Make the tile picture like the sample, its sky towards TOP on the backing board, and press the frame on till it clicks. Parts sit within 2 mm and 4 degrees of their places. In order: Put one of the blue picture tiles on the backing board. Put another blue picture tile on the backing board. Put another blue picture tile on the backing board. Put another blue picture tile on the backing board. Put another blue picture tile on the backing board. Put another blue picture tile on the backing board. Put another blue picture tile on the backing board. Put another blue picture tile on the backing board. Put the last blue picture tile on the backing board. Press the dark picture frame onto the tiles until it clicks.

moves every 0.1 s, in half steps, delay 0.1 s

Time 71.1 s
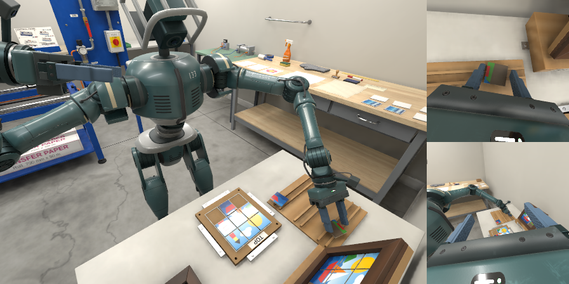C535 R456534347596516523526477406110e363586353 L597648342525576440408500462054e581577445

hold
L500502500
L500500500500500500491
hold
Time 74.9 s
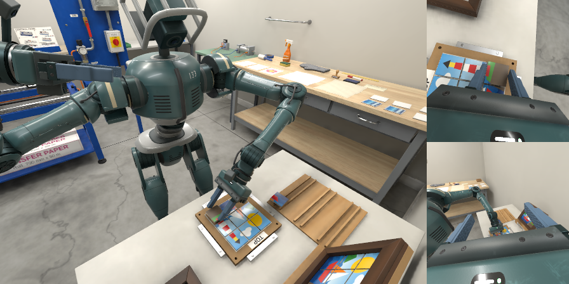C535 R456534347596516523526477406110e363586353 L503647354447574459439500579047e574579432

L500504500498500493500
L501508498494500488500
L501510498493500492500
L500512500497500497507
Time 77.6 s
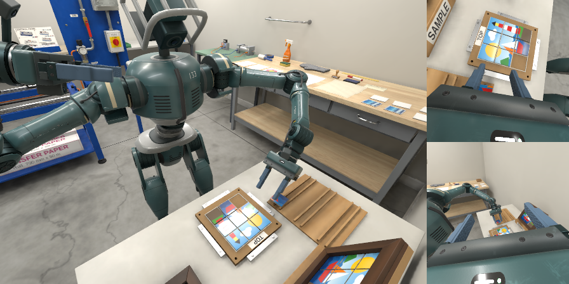C535 R456534347596516523526477406110e363586353 L548638367452576457434501575054e585576462

L559528517
L534526509
L515520504
L504512501
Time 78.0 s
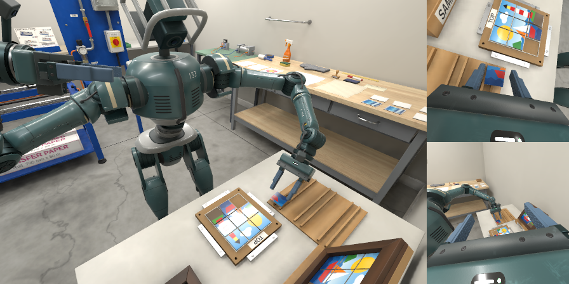C535 R456534347596516523526477406110e363586353 L559643370453577457433500574054e586579466

hold
hold
hold
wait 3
L500508500504498498500
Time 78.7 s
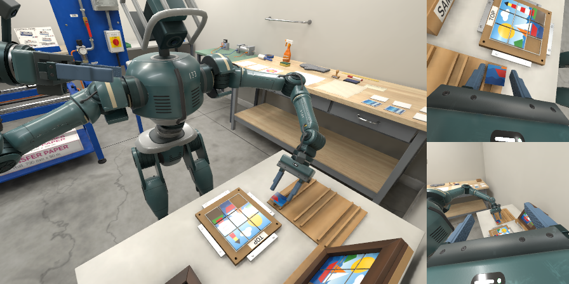C535 R456534347596516523526477406110e363586353 L559644371453577457433500574054e586580466

L502518501505498497500
L502520501
L500518500
L501512498
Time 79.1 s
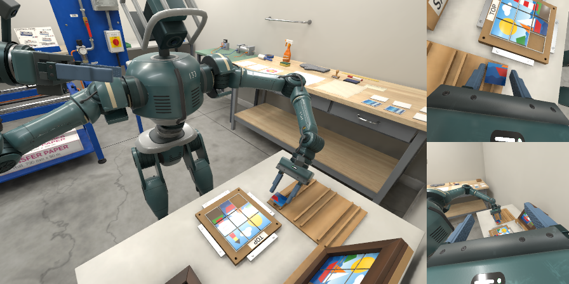C535 R456534347596516523526477406110e363586353 L560647371454579458432500573054e585580465

L500508500
L500504500
hold
hold
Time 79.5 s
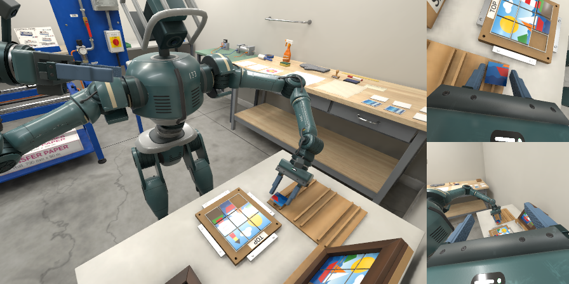C535 R456534347596516523526477406110e363586353 L560649371454579458432500573054e585581465

L500500500500500500491
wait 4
L500500500500500500497
hold
hold
L499492502
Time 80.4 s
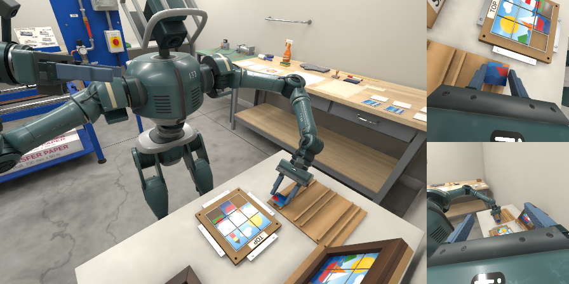C535 R456534347596516523526477406110e363586353 L560649371454579458432500573047e585581465

L496480499500498500500
L484468497500484500500e504470508
L473464496500470500500e503466518
L466470498500462500500e503464515
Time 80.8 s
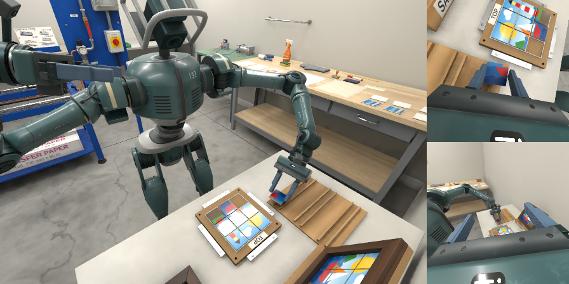C535 R456535346596516523526477406110e363586353 L557644370458579455426500568047e586578466

L466480498500458500500e501458506
L466486498499458502500e498456493
L467490499499460502500e497462487
L472494500500460500500e497480485
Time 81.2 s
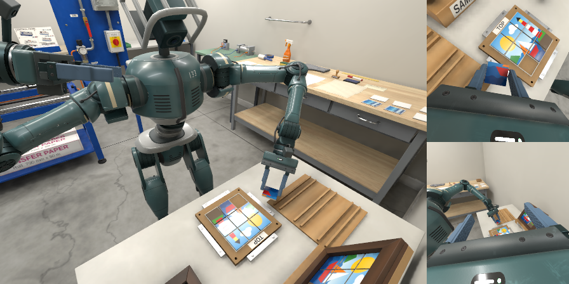C535 R456535347596516523526477406110e363586353 L550640370474578444409500542047e586569467

L470494499500460500500
L466498498499456502500
L464498497499448502500
L461500497500442500500
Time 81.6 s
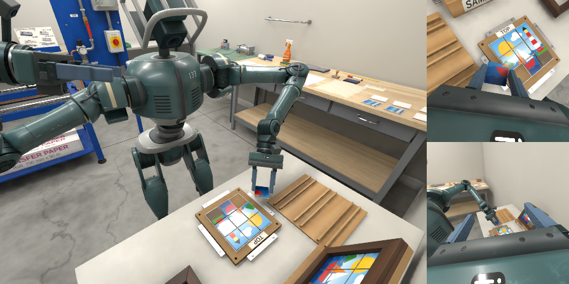C535 R456534347596516523526477406110e363586353 L542639370493578438401500512047e585569463

L460502496498438499500e481536418
L456506498496436499500e470536401
L454512499497436500500e457540394
L459520500497444500500e450540400
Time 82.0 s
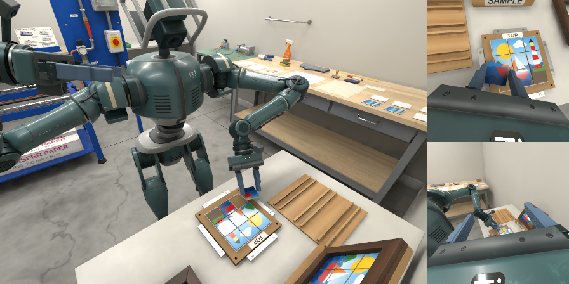C535 R456534347596516523526477406110e363586353 L532640369521577440406500466047e581577447

L466526501498452499500
L476526501500468500500
L487524500500486500500
L496518502
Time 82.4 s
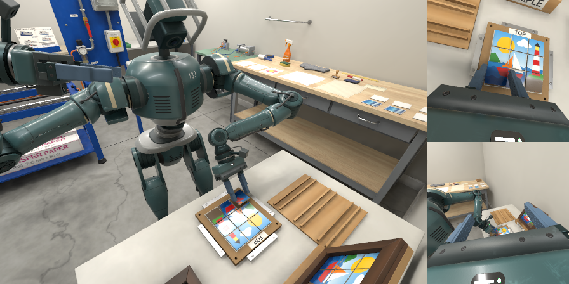C535 R456534346596516523526477406110e363586353 L525645369538577448420499440047e571586429

hold
hold
hold
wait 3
L501504498499500507500
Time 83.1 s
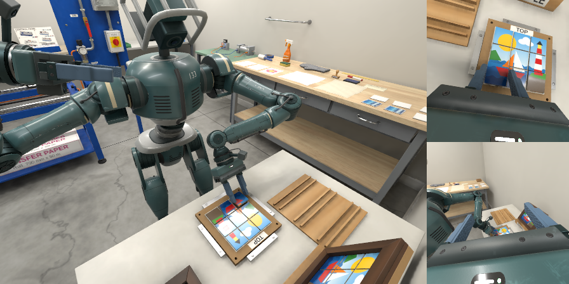C535 R456534347596516523526477406110e363586353 L525647369539577449420500439047e570588428

L501508498497500513500
L502512501498500509500
L502512501500500503507
L500510500
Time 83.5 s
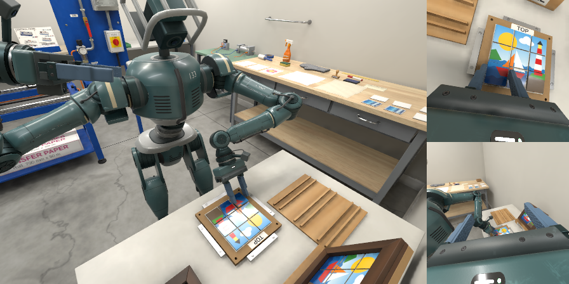C535 R456534347596516523526477406110e363586353 L525649369534578448421494440047e572589431

hold
hold
hold
hold
L500492500
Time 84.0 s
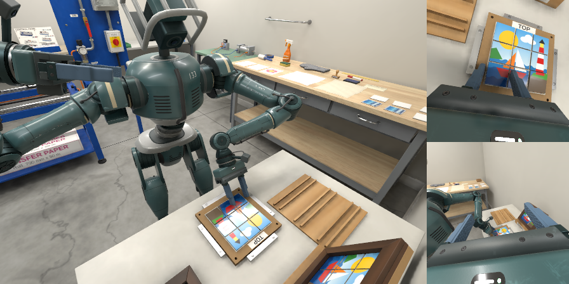C535 R456534347596516523526477406110e363586353 L525650369534578448421494439054e572589431

L501484498500500500460
L495488493500500500460
L487496487501500498461
L475500474
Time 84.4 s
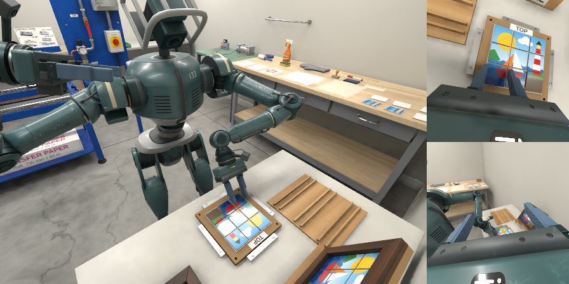C535 R456534347596516523526477406110e363586353 L525648368534578448421494439038e572588431

L463500463503500497500
L452500454503500497500e451498443
L443500446503500497500
L448500450501500496500
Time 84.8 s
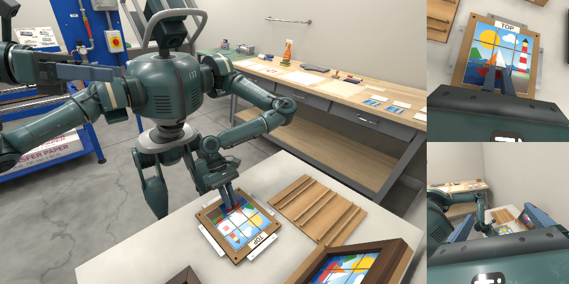C535 R456534347596516523526477406110e363586353 L516648360536579450421497439013e564589421

L457500458501500496500
L471498472
L483500483501500498500
L493500492
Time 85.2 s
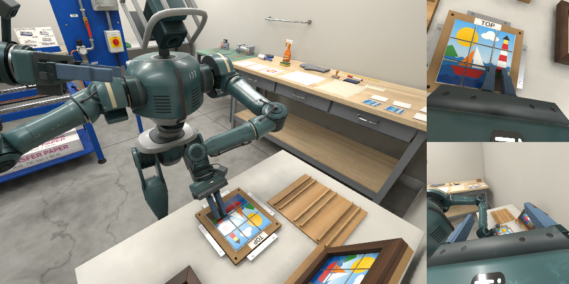C535 R456534347596516523526477406110e363586353 L508647352538578451421500439013e553590412

hold
L500500500
hold
L500506500
L500510500
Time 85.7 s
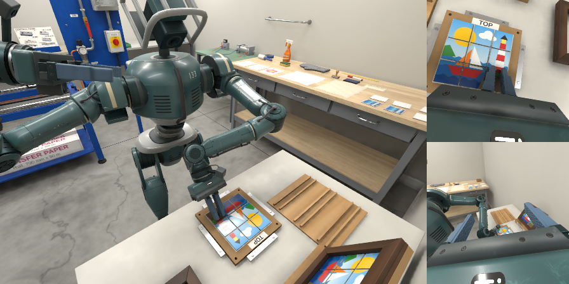C535 R456534347596516523526477406110e363586353 L507648351538578451421500439013e552590411

L500510500
L500506500
hold
L499506502
L497506503
L497504503
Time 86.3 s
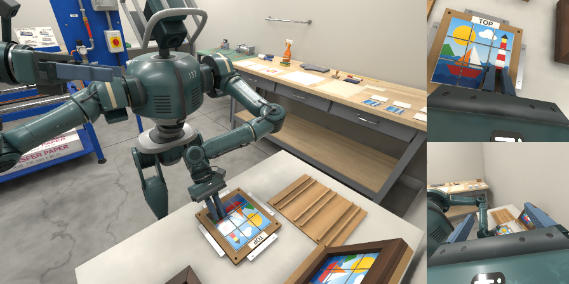C535 R456534347596516523526477406110e363586353 L507649351538578450421500439013e552591411

L497500503
L500488500500500500540
L502480501500500500540
L502480501500500500535
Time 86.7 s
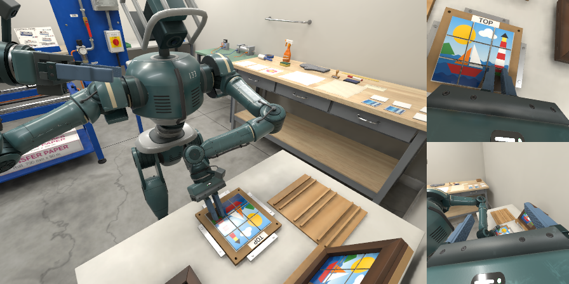C535 R456534347596516523526477406110e363586353 L507648351538578451421500439019e552591411

L500488500
hold
hold
hold
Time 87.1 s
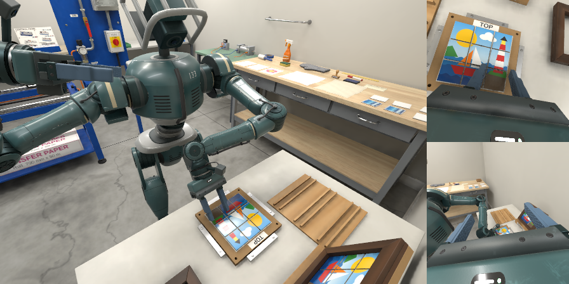C535 R456534347596516523526477406110e363586353 L507645351538578451421500439054e552589411

hold
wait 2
R502510491500504503460 L502490501
R504522480499512507460 L506480502
R505540463499522517460 L517468508
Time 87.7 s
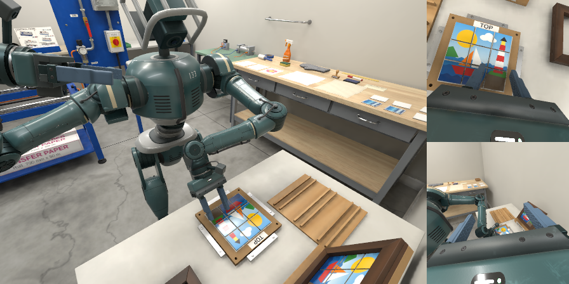C535 R456536345596518521524478406103e363586353 L507644352538578451421500439054e552589411

R510556446501530527460 L528458520500500500460
R514574432504538537460 L548458536503500503460
R513584423505544545465 L568466550505500504460
R511590419507546549500 L580476557503500503460e575474573
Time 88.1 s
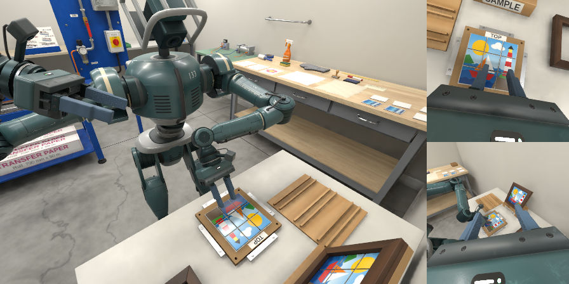C535 R458550332592540498505483402067e358581356 L515636358537579452421500439035e560584416

R512592415509546549500 L583486560e573472582
R511594414513546541500 L583494560
R511594414515546533500 L580498557
R510594418514542521500 L566502548
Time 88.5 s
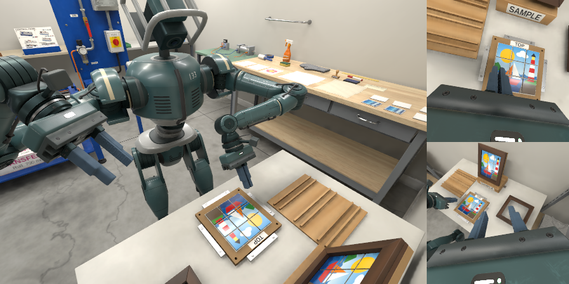C535 R461570314569568475476488404046e368581348 L533633371536580452420500439000e575580434

R510596418511540512500 L554504538
R507598418509538505500 L537504525
R509598419508536499500 L521502515
R509598422507536495500 L509502508
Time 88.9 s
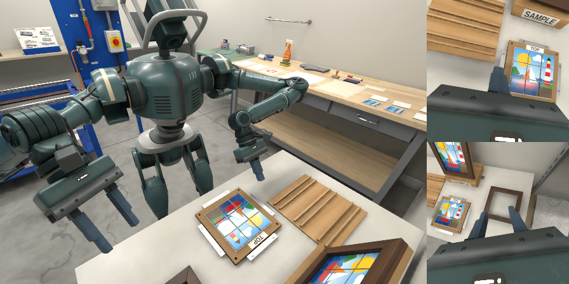C535 R462591296553576463449493414046e373585345 L544633378536580452420500439000e582579449

R508600424504534495500
R508600427505532497500
R508602429507530498500
R507604434507526501500
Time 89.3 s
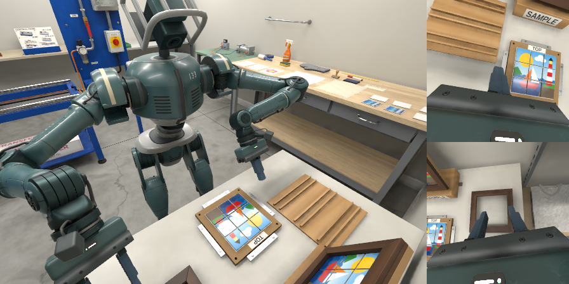C535 R464613280544577454429498429046e378593345 L544633379537580452420500439000e583579451

R507604441509522502500
R505596455506514499500
R505582468
R503558484
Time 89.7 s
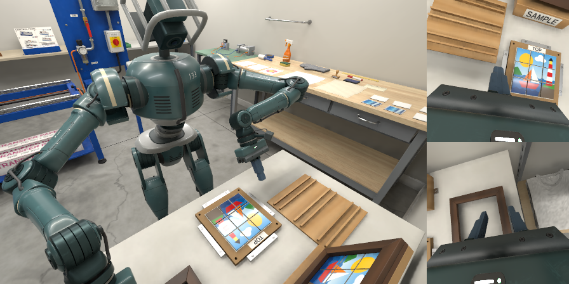C535 R465634268537579452421500439046e387600343 L544633379537580452421500439000e583579451

R502534494500500500500
R501516498
hold
R500500500
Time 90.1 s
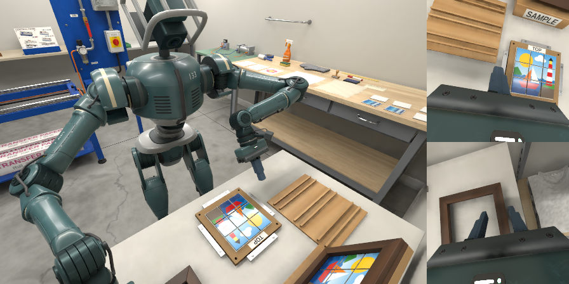C535 R465641267537579452421500439046e389603344 L544633379537580452421500439000e583579451

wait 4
R494516501502500504500
R490532500502502507500
R494540501502502504500
R497536500502500501500
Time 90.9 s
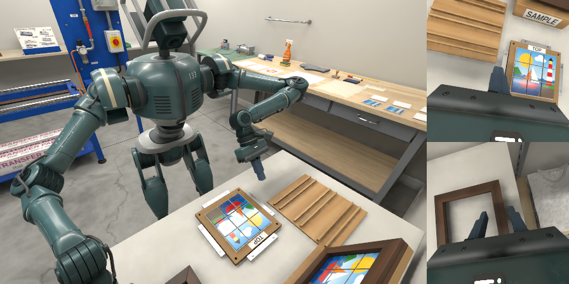C535 R464644267535581452420499440046e390604344 L544633379537580452421500439000e583579451

R499526502
R500514500
R500506500
hold
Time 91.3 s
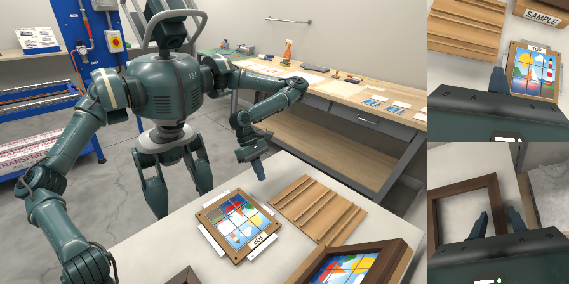C535 R464650267534581453420499440046e390606345 L544633379537580452421500439000e583579451

R500500500500500500472
hold
hold
hold
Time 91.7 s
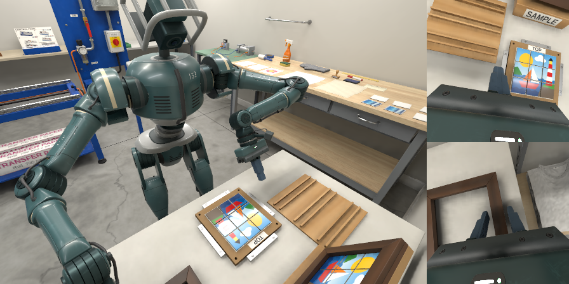C535 R464651267534581453420499440036e390606345 L544633379537580452421500439000e583579451

hold
hold
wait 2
R500488503
R504476508
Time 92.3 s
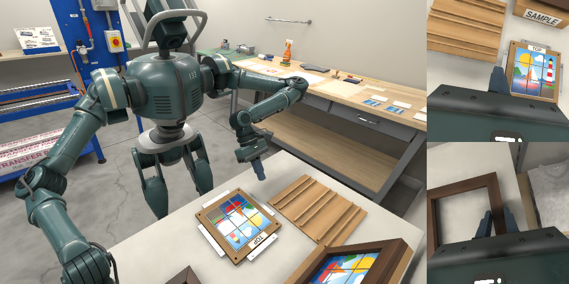C535 R464651267534581453420499440026e390606345 L544633379537580452421500439000e583579451

R515462525
R526454547
R539456573
R551464593
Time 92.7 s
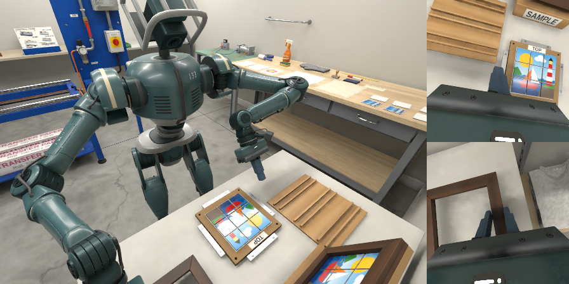C535 R467643273534581452420498440026e388604345 L544633379537580452421500439000e583579451

R556476602500500497500
R559484605499498494500
R559490605
R559496605
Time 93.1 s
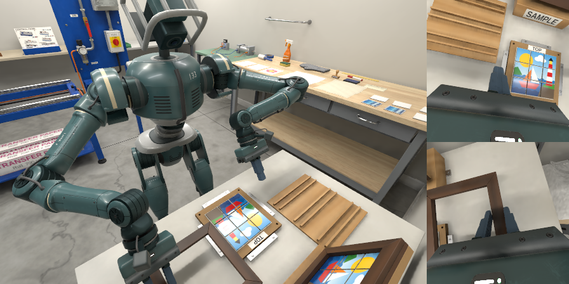C535 R479637294536580451420499440026e389606345 L544633379537580452421500439000e583579451

R559500605
R558504603
R558510603
R556516599
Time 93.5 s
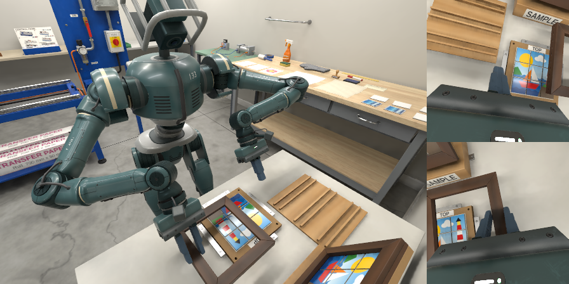C535 R492637317536580451420499440026e399612346 L544633379537580452421500439000e583579451

R549522586
R537524569
R522524543
R511520522
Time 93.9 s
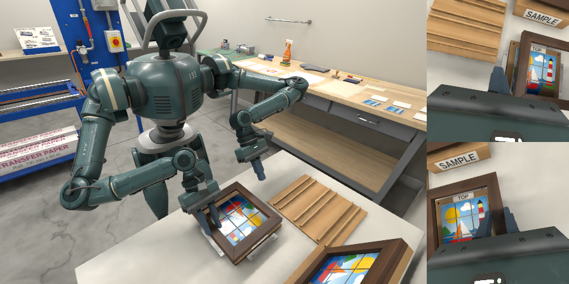C535 R502641336536580451420500440026e411618349 L544633379537580452421500439000e583579451

R505512507
hold
hold
hold
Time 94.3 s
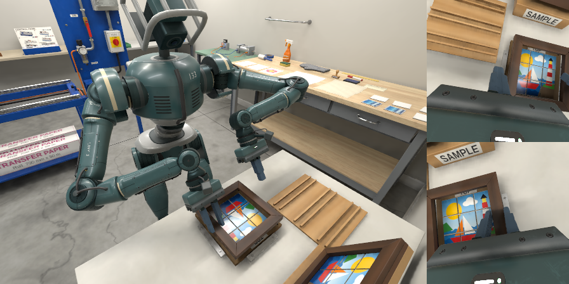C535 R504644339537580452420500439026e413620350 L544633379537580452421500439000e583579451

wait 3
R503502500502502501500 L498504490
R504504498 L495510481498500499500
R503506500 L491518467497500497500
R502508501503500500500 L485524455495500496500e482510455
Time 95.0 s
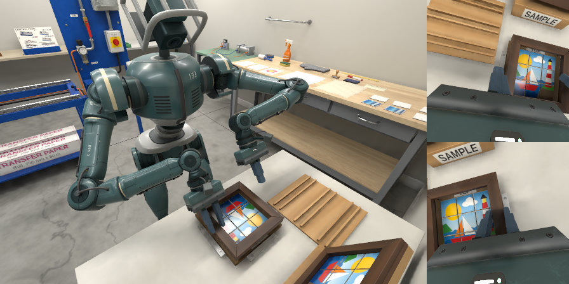C535 R504645338535580452420499440026e414620350 L544635376537579452421500439000e582580449

R500510500 L483528451
R500510500 L485532455
R500508500 L490528471
R500506500 L494520485
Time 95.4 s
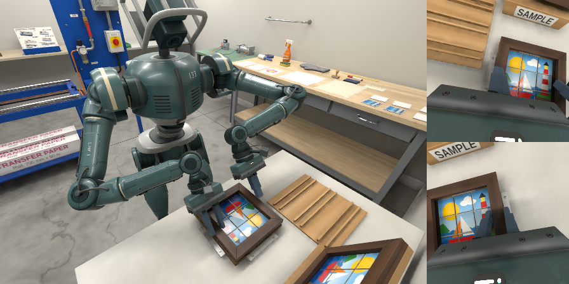C535 R504647339535581453420500440026e413620351 L541641366538578451421501439000e578583439

R500506500
R500508500 L500502497
hold
hold
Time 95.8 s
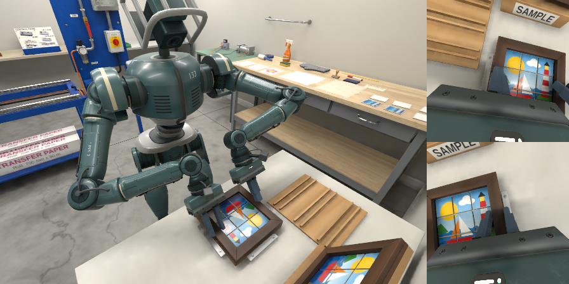C535 R504649339535581453420500440026e413621351 L540643364538578450421500439000e577585437

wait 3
L500506500
L500512500
R500500500 L500514500
R500502500 L499512502
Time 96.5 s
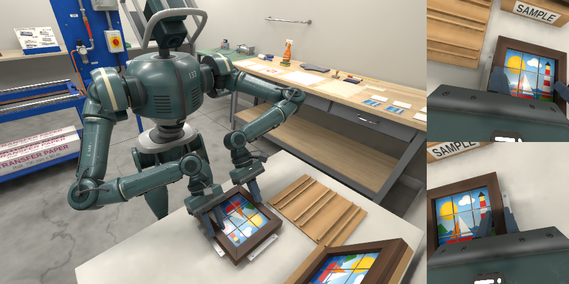C535 R504649339535581453420500440026e413621351 L540645364538578450421500439000e576585437

R500504500 L499512502
R500506500 L502510501
R500508500 L503510500
R500512500500500500500 L502514501
